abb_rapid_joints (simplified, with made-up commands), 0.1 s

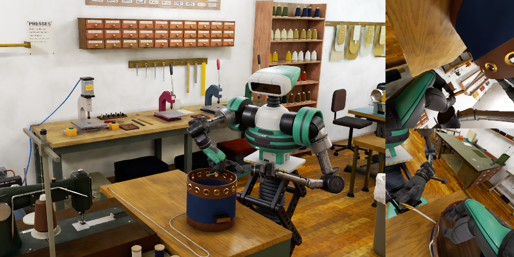R joints 86 12 -66 57 104 -103 -55, 492 -15 1062, -20 -22 -96, -34 93 -14, 8, tips 15 31 124, 15 63 126, 6 43 74, -10 40 66, -21 39 59. L joints -7 27 -33 133 62 -24 144, 363 -62 1053, 45 -66 60, -21 58 79, 0, tips 15 -37 124, 16 -55 126, 7 -45 63, -10 -43 56, -22 -42 51. Torso joints 296. Base. Camera 1899 1003 1708, -75 -61 -25, -64 77 2
T_ROB_R: MoveAbsJ [86.2,12.0,-66.0,57.3,103.7,-103.0,-54.6], v10, fine, tool0;
T_ROB_R: g_MoveTo 7.7;
T_ROB_R: Set_thumb [15.1,30.5,124.4];
T_ROB_R: Set_index [15.4,63.3,125.9];
T_ROB_R: Set_middle [6.5,43.2,74.3];
T_ROB_R: Set_ring [-9.8,40.0,65.9];
T_ROB_R: Set_little [-20.9,38.8,59.4];
T_ROB_L: MoveAbsJ [-6.5,26.8,-33.2,132.6,62.3,-24.0,143.7], v10, fine, tool0;
T_ROB_L: g_MoveTo 0.0;
T_ROB_L: Set_thumb [14.8,-36.8,124.2];
T_ROB_L: Set_index [16.1,-55.4,125.6];
T_ROB_L: Set_middle [6.6,-45.1,62.8];
T_ROB_L: Set_ring [-9.9,-43.4,55.7];
T_ROB_L: Set_little [-21.8,-41.8,50.9];
Set_torso [295.9];
Set_base [0.0,0.0,0.0];

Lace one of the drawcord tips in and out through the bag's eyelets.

T_ROB_R: MoveAbsJ [87.4,12.6,-65.4,61.3,103.3,-104.5,-58.1], v200, fine, tool0;
T_ROB_R: g_MoveTo 7.6;
T_ROB_R: Set_thumb [15.3,30.4,124.4];
T_ROB_R: Set_index [15.3,63.7,125.9];
T_ROB_R: Set_middle [6.4,43.1,73.8];
T_ROB_R: Set_ring [-9.8,40.4,65.4];
T_ROB_R: Set_little [-20.6,38.9,59.5];
T_ROB_L: MoveAbsJ [2.3,32.1,-33.6,132.1,69.7,-29.4,139.6], v400, fine, tool0;
T_ROB_L: Set_thumb [15.9,-49.9,119.8];
T_ROB_L: Set_index [18.1,-43.2,121.3];
T_ROB_L: Set_middle [6.6,-45.0,62.6];
T_ROB_L: Set_ring [-10.0,-43.6,55.4];
T_ROB_L: Set_little [-21.3,-41.4,51.0];
Set_base [-0.1,0.1,0.0];
